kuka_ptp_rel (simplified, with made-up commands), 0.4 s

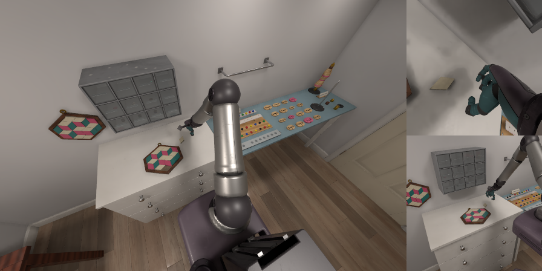R joints 20 54 15 94 1 -2 -21, 639 -55 45, 0 0 -100, 100 8 0, 27, tips 16 18 107, 16 76 108, 6 43 74, -10 40 66, -22 39 60. Torso joints 767. Base. Camera 12 122 797, 57 -26 -78, -42 -91 0

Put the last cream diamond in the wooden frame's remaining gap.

PTP_REL {A1 4.88, A2 1.72, A3 8.18, A4 0.31, A5 -6.35, A6 2.12, A7 -5.98}
GRIP(27.8)
